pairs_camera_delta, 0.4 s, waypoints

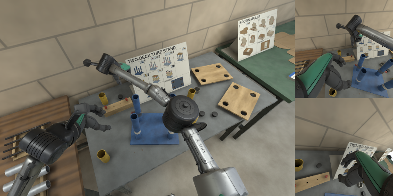R -139 -99 750, 4 59 80, 25 -79 56, 30, tips 15 25 124, 24 69 125, 6 70 125, -10 40 66, -21 39 60. L -154 79 501, 52 29 80, 52 64 -57, 54, tips 15 -12 124, 24 -81 125, 6 -81 125, -10 -41 66, -22 -40 59. Base. Camera 770, -4 -61 -79

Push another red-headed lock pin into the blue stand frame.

R: position x=+4 y=-2 z=+5 rotation rx=-0.3 ry=-0.3 rz=+0.2 grip=+1 thumb thumb_x=+0 thumb_y=+0 thumb_z=+0 index index_x=+0 index_y=+0 index_z=+0 middle middle_x=+0 middle_y=-1 middle_z=+0 ring ring_x=+0 ring_y=+0 ring_z=+0 little little_x=+1 little_y=-1 little_z=+0 | L: position x=+4 y=-3 z=+4 rotation rx=-0.3 ry=-0.2 rz=+0.2 thumb thumb_x=+0 thumb_y=+1 thumb_z=+0 index index_x=+0 index_y=+1 index_z=+0 middle middle_x=+0 middle_y=+0 middle_z=+0 ring ring_x=+0 ring_y=+0 ring_z=+0 little little_x=+0 little_y=+0 little_z=+0 | base forward=+0 left=+1 turn_left=+0.1
